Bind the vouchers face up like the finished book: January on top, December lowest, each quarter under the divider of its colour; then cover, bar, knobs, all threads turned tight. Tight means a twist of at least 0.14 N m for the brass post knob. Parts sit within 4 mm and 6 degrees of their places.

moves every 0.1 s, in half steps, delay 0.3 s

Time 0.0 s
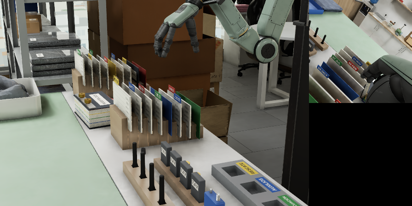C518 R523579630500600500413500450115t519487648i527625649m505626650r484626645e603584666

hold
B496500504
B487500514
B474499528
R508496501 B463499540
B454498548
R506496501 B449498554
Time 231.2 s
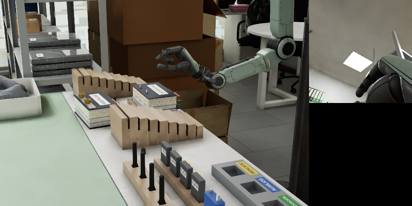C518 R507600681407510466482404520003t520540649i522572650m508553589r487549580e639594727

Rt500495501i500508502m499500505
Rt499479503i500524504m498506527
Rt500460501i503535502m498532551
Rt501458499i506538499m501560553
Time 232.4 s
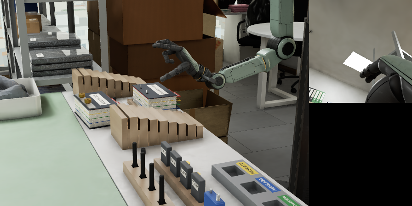C518 R507600681407510466482404520115t520487648i530625649m509625650r487549580e639594727

R473506489514496476500t500508501i500493501m500496500
R467506488515494470500t500511501i500490501m500492500
R469506489515494470500t499511500i500489500m500490500
R469506489517494470500t499511500i500490500m500489500
R467508488517494470500t500511500i500490500m500489500
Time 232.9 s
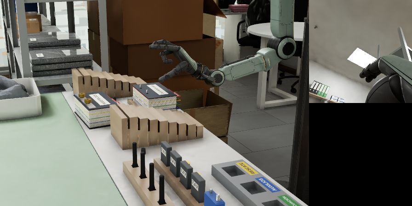C518 R504601679408520465474405515113t520492649i530622650m509625650r487549580e639594727

R467508488518496468500t500511500i500490500m500489500
R467508488518496468500t500511500i500489500m500489500
R468506486517494470500t500511500i500489500m500489500
R467506488515494470500t500510500i500489500m500489500
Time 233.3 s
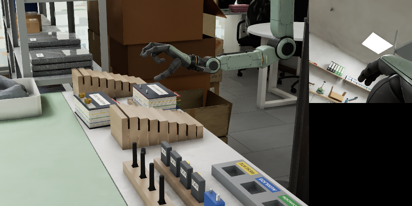C518 R497604677417544465453412501085t519505649i530608650m508611650r487549580e638595726

R469508489516496468500t500509500i500489500m500489500
R469508489516496468500t500508500i500489500m500489500
R469508489517496470500t500509500i500489500m500489500
R471508489517496470500t500509500i500494500m500490500
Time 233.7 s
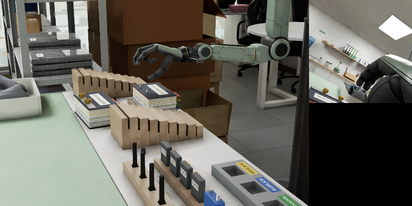C518 R490607674432566469434426488058t519519649i530595650m508598650r487549580e630595724

R472510487516496468500t500503500i500496500m500495500
R472510487516496468500t500503500m500496500
R471512489516496468500t500504499i500496499m500497499r500500499
R471512489516496468500t500501500i500499500m500499500r500499500
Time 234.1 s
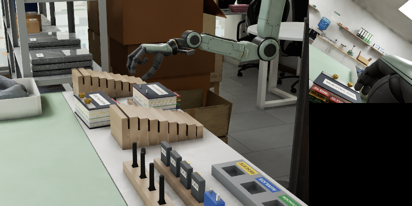C518 R484609672450583477419445477035t519529649i530582650m508584650r487549580e617594720

R474514487516496468500r500499500
R474518487516496468500t500499500r500500501
R475526490513498470500
R477530492513498474500
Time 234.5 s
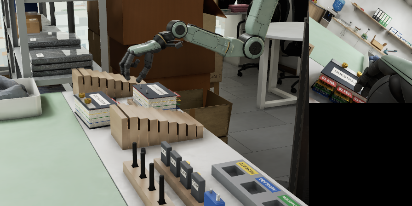C518 R479613669472595487410470469027t519533648i530579650m508580649r487548579e600591715

R487532496509498483500
R494528497503500492500
R500516500500500498500
R502504500
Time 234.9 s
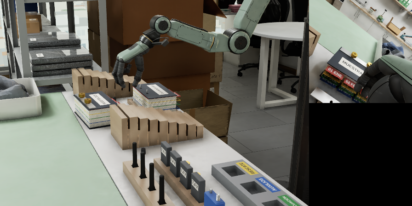C518 R475619667495600498406494465029t519532648i530580650m508580650r487548580e584584709

hold
hold
R499514496
R497528493
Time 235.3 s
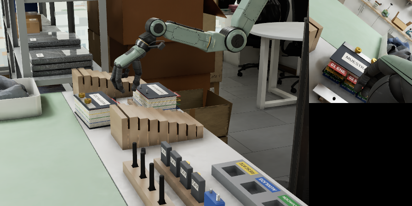C518 R474623667499600499406498465029t519532648i530580650m508580650r487548580e582583708

R497532493
R495530493
R487524492
R477516490
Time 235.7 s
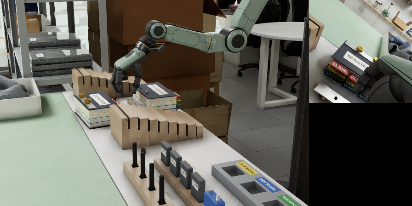C518 R474626666499600499406498465029t519532648i530580650m508580650r487548580e582583708

R471508489
R469504491m500503501
R469504491m500508502
R471506491i501503500m500509503
